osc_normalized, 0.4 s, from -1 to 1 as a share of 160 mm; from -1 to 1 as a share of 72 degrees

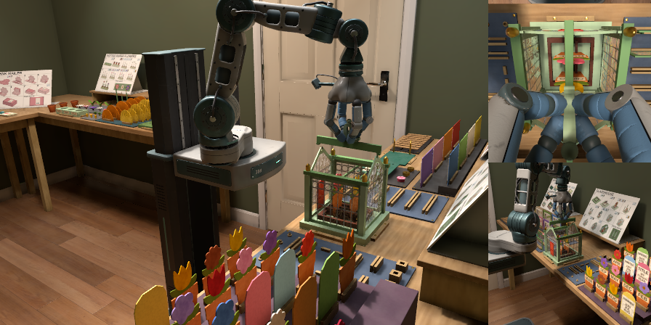R 443 23 253, 0 0 -100, 70 71 0, 13, tips 0 -16 155, 15 0 156, 0 16 156, -16 0 156. Base. Camera 868 -980 552, -58 75 -32, 80 60 -4

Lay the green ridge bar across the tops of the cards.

[0.001, -0.001, -0.047, 0.004, -0.009, 0.002, 1.00, 0.000, 0.000, 0.000, 0.000, 0.000, 0.000, 0.000, 0.000, 0.000, 0.000, 0.000, 0.000, 0.000, 0.000, 0.000]
